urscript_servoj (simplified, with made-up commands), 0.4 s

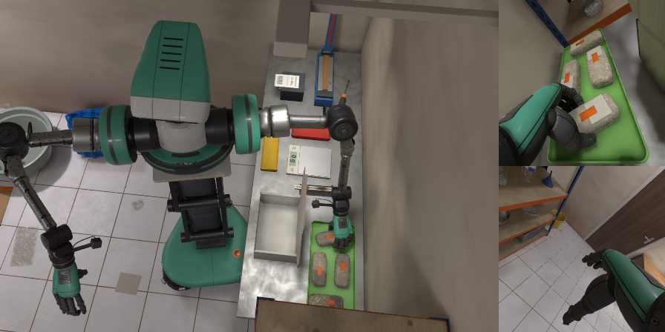R joints -14 107 12 120 79 -50 43, 454 -334 365, 0 0 -100, 100 0 0, 96, tips 15 -12 123, 21 106 124, 4 106 125, -13 107 122, -28 104 102. L joints -27 94 -43 92 89 19 11, 251 528 23, 2 -7 -100, -100 -8 -1, 50, tips 16 -9 125, 21 -74 125, 4 -74 125, -13 -74 121, -27 -73 109. Torso joints 455. Base. Camera 805 138 1687, -48 5 -87, 10 99 0
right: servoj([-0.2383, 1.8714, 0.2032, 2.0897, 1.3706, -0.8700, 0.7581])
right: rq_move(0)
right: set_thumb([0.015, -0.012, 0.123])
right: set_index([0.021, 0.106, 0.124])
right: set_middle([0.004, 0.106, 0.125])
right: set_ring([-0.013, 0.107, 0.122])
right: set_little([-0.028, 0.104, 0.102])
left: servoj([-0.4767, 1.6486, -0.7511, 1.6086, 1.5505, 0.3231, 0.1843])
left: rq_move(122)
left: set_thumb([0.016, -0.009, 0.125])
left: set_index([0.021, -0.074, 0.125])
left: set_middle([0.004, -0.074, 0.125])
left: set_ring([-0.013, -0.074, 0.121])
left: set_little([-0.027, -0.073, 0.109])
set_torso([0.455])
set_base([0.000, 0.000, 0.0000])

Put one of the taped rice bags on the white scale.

right: servoj([-0.2369, 1.8694, 0.2017, 2.0882, 1.3714, -0.8701, 0.7549])
left: servoj([-0.4896, 1.7952, -0.8032, 1.7023, 1.6180, 0.3986, 0.1990])
left: rq_move(161)
left: set_thumb([0.016, -0.024, 0.123])
left: set_index([0.021, -0.066, 0.124])
left: set_middle([0.004, -0.069, 0.124])
left: set_ring([-0.013, -0.072, 0.121])
set_base([0.000, 0.000, -0.0001])
